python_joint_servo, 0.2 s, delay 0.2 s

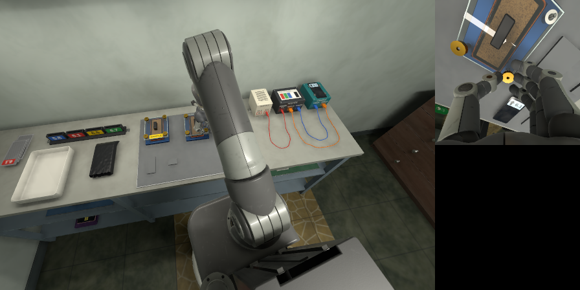R joints -3 49 -9 98 3 40 48, 625 -38 71, 0 1 -100, 31 -95 -1, 21, tips 0 -22 176, 30 15 176, 0 22 178, -30 15 177. Torso joints 859. Camera 5 132 894, 50 -20 -84, -36 -93 0
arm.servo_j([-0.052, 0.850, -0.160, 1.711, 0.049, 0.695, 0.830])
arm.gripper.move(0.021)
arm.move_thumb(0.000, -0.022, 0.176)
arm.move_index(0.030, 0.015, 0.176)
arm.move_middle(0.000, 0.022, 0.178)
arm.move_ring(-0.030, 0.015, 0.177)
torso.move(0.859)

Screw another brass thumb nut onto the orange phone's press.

arm.servo_j([-0.199, 0.878, -0.356, 1.711, 0.280, 0.741, 1.496])
arm.gripper.move(0.006)
arm.move_thumb(0.000, -0.014, 0.173)
arm.move_index(0.030, 0.014, 0.176)
arm.move_middle(0.000, 0.015, 0.176)
arm.move_ring(-0.030, 0.016, 0.177)
